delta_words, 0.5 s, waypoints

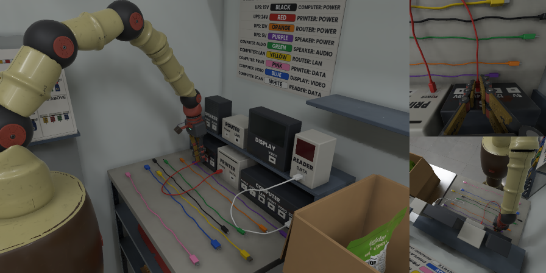R -15 604 1175, 14 99 8, -55 1 84, 11. Base. Camera 660, 0 40 92, 100 0 0

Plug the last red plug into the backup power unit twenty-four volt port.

R right 1 up 1 tipaway 0 open 15 B500500500
